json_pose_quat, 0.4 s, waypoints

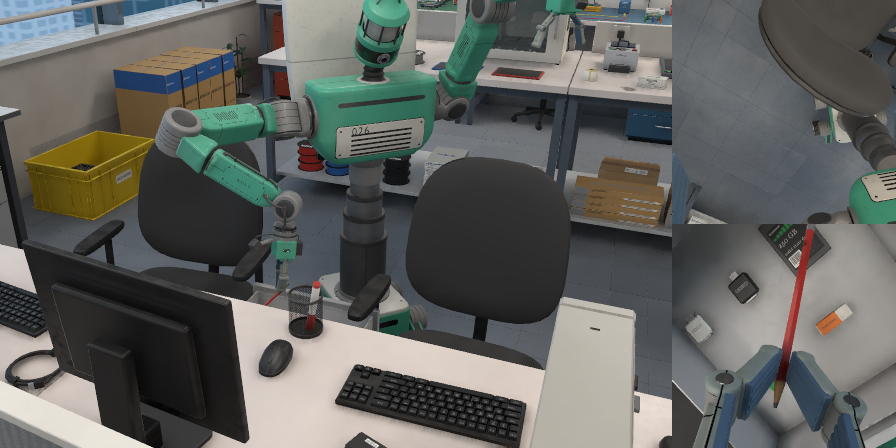R 401 -432 246, 15 -16 -98, -98 13 -17, 7. L 497 290 837, 0 0 -100, 0 -100 0, 116. Base. Camera 1893 -913 1171, -83 36 -43, 39 92 1
{"right": {"position": [0.401, -0.432, 0.246], "rotation": [0.003, -0.650, 0.751, -0.111], "gripper": 0.007}, "left": {"position": [0.497, 0.290, 0.837], "rotation": [0.000, 1.000, 0.000, -0.001], "gripper": 0.116}, "base": [0.000, 0.000, 0.000]}

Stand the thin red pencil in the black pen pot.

{"right": {"position": [0.442, -0.437, 0.387], "rotation": [0.164, -0.628, 0.760, 0.025], "gripper": 0.000}}
